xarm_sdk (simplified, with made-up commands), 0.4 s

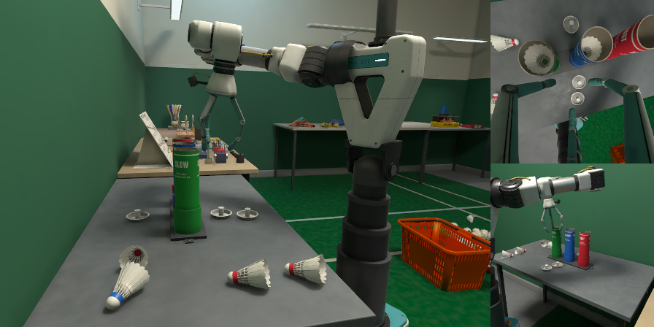R 384 -283 245, 3 -17 -98, -92 -38 4, 77, tips 0 -45 199, 39 22 199, -39 22 199. Base. Camera 876 490 374, -61 -77 -20, -79 62 2
arm.set_servo_cartesian([383.5, -283.2, 244.7, 177.9, -9.8, -67.3])
arm.set_gripper_position(374)
arm.move_thumb(0.0, -44.9, 199.2)
arm.move_index(39.2, 22.3, 199.3)
arm.move_middle(-38.8, 22.4, 199.1)
base.move(0.0, 0.0, 0.0)

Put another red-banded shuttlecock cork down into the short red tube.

arm.set_servo_cartesian([384.3, -163.6, 203.6, 175.8, -14.3, -55.8])
arm.set_gripper_position(376)
arm.move_index(39.5, 22.4, 199.3)
arm.move_middle(-39.2, 22.5, 199.1)
base.move(0.1, -0.2, 0.0)
